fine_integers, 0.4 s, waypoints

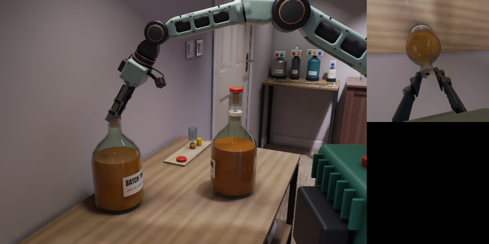R 768 306 307, 47 20 -86, -39 92 0, 41. Base. Camera 47 1016 579, 53 -80 -29, -83 -55 -1
76794,30585,30687,-5210,25594,1391,4140,0,0,0

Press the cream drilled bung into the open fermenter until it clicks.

76794,30585,28887,-5064,25720,1317,3077,3,67,0
